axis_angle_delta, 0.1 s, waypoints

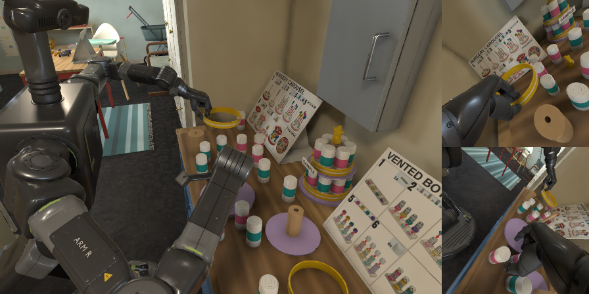R 391 -156 146, 0 0 -100, 0 100 0, 36, tips 15 12 125, 15 82 125, 6 44 75, -10 40 66, -22 40 60. L 459 362 157, 18 -1 -98, -98 7 -18, 0, tips 15 -38 124, 24 -51 125, 4 -52 125, -10 -41 58, -21 -40 53. Base. Camera 277 -700 675, 20 82 -53, 97 -24 -2

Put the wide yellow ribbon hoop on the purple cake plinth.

right position: 0.0 0.0 0.0; rotation: 0.94 0.33 -0.06 0.1; thumb: 0.0 0.0 -0.1; index: 0.0 0.0 0.0; middle: 0.0 0.0 -0.1; ring: 0.0 0.0 0.1; little: 0.0 0.0 0.0
left position: -0.7 -7.0 4.0; rotation: -0.02 0.00 -1.00 2.9; gripper: 0.0; thumb: 0.3 -2.0 -0.8; index: -0.3 0.9 -0.4; middle: 0.1 1.0 -0.5; ring: 0.0 0.0 0.0; little: 0.0 -0.1 -0.2
base: 0.0 0.0 0.0
